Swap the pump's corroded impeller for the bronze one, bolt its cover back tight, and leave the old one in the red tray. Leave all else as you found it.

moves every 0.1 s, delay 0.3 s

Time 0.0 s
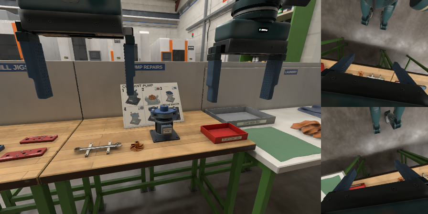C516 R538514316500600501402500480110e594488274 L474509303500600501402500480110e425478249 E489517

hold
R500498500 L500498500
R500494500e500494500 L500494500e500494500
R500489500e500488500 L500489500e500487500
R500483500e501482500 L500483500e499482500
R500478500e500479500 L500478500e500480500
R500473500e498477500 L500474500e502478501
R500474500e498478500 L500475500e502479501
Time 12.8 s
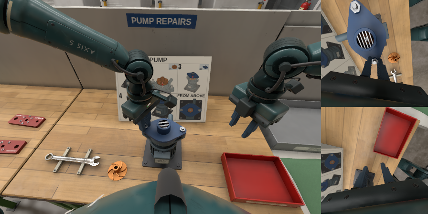C544 R557582312500600499543499410035e618509273 L488592323500600500442500418016e427497303 E503545

L501500501500445501500e499502501
L501500501501444501500
L501500501501444501500e500500500
L501500501500444500500e498501500
L501500501500444500500e498502501
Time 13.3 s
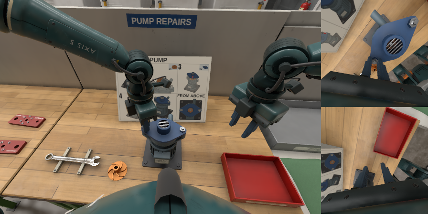C544 R557582312500600500543500410035e618509273 L488592323500600499549500413016e427497303 E503545

L501500501500444501500e501499500
L501500501500445501500e500499500
L501500501500445501500e499501500
L501500501501444501500e500499500
L501500501501444501500e501499500
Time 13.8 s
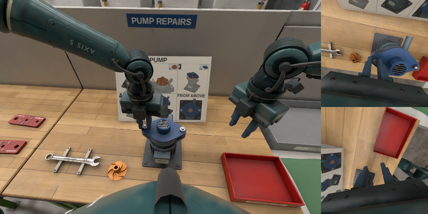C544 R557582312500600500543500410035e618509273 L488592323500600499600500498016e427497303 E503545

L501500501500446501500e502498499
L501500501500456500500
L501500501500468500500
L501500500500482500500
hold
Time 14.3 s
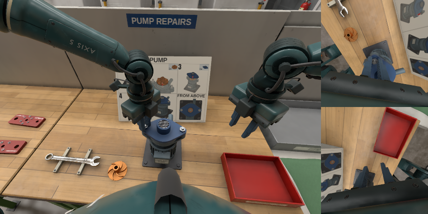C544 R557582312500600500543499410035e618509273 L488592323500600500555500584016e427496303 E503545

hold
hold
L501500501500500500510
hold
hold
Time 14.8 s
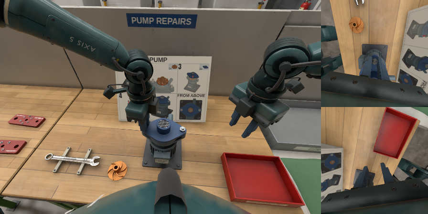C544 R557582312500600500543500410035e618509273 L488592323500600500527500596016e429494302 E503545

hold
L499500499500507500500
L499500499500519500500
L500500500500533500500
L500500500500547499500
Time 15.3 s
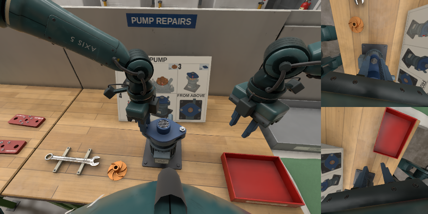C544 R557582312500600500543500410035e618509273 L488592323500600500528500596026e429494302 E503545

L500500501500556499500
L500500500500559500500
L500500500500559500500
L500500500500558499500e493511504
L500500501500558499500
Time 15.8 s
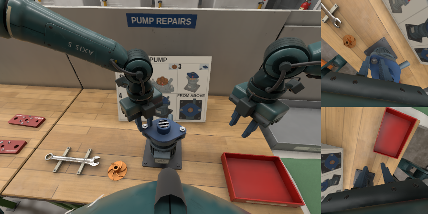C544 R557582312500600500543500410035e618509273 L488592323500600500587500549026e424500304 E503545

L500501500500559499500
L500501500500559499500
L499500500500559500500e495508502
L500500500500559500500
L501500500500559499500
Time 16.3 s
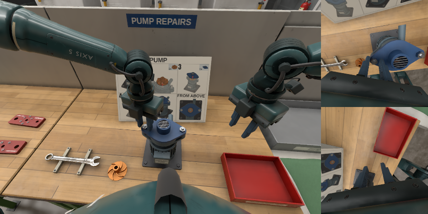C544 R557582312500600500543500410035e618509273 L488592323500600500584500446026e420507307 E503545

L500500500500559499500e496508501
L499500500500559499500
L500500500500559500500
L500500500500559500500
L500500500500558500500e498505501
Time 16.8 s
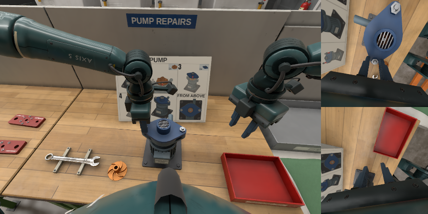C544 R557582312500600499543499410035e618509273 L488592323500600500490500400026e418512308 E503545

L500500500500558500500
L500500500500559499500
L500500501499559499500
L500500501500559500500e499505501
L500500500500559500500
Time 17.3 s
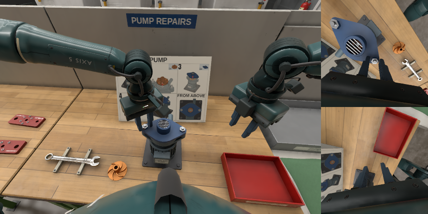C544 R557582312500600500543500410035e618509273 L488592323500600500407500462026e416516308 E503545

L500500499500552500500
L500500500500541500500
L500500500500526500474e500500500
L500500500500511500500
hold
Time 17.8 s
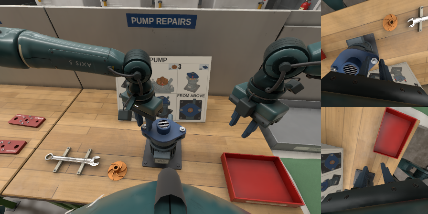C544 R557582312500600500543500410035e618509273 L488592323500600500419500559026e415520309 E503545

L499500501500500500500
L499500501500493500500
L499500501500481500500
L499500501500467500500
L499500501500452501500
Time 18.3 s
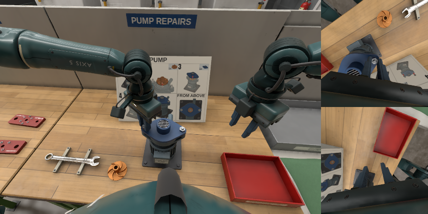C544 R557582312500600500543500410035e618509273 L488592323500600500430500571016e415520309 E503545

L499500501500443501500e503492499
L500500500500441501500
L500500500501440501500
L500500500500440501500e503491499
L500500500500441500500
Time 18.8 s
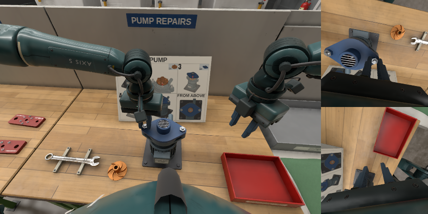C544 R557582312500600500543500410035e618509273 L488592323500600500401500513016e415518309 E503545

L500500500500441500500
L501500500500441501500
L501500501500442501500e504489498
L501500501500441501500
L501500501501441501500
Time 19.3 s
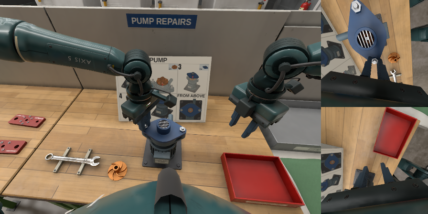C544 R557582312500600500543500410035e618509273 L488592323500600500453500412016e416515308 E503545

L501500501501441500500
L501500501501441500500e505489497
L501500501501441500500
L501500502500441501500
L501500502500441501500e508487497
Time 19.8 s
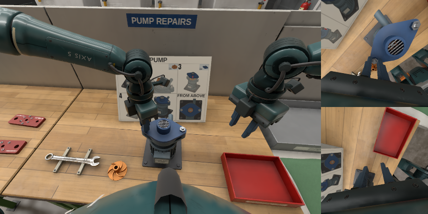C544 R557582312500600500543500410035e618509273 L488592322500600500556500417016e418510307 E503545

L501500502501441501500
L501500502501441501500
L500500502501442501500
R500500500 L500500502500441501500
L500500501500441501500e512484494
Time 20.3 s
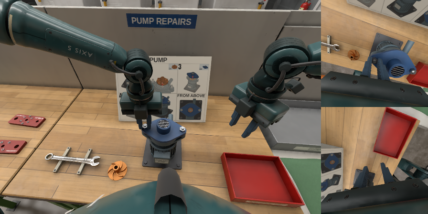C544 R557582312500600500543500410035e618509273 L488592322500600499599500512016e422504306 E503545

L500500501500448501500
L500500501500459501500
L500500501500474501510
L500500501500489501500
hold
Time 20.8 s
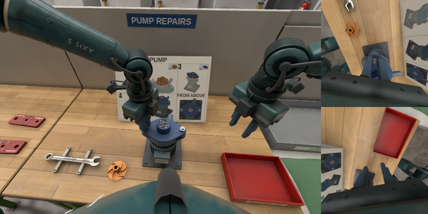C544 R557582312500600500543500410035e618509273 L488592323501600500542500591016e426497303 E503545

L500500500500500500500
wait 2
L500500499500512500500
L500500499500526500500
L500501500500541500500
L499500501500553500500
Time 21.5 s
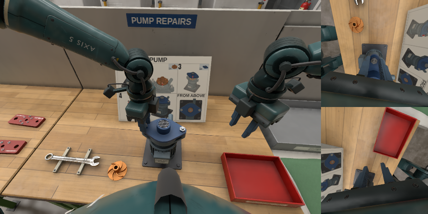C544 R557582312500600500543500410035e618509273 L488592323500600500527500596026e428495302 E503545

L499500501500558499500
L500500500500559499500e491512504
L500500500500559499500
L500500500500558500500
L500500500500558500500
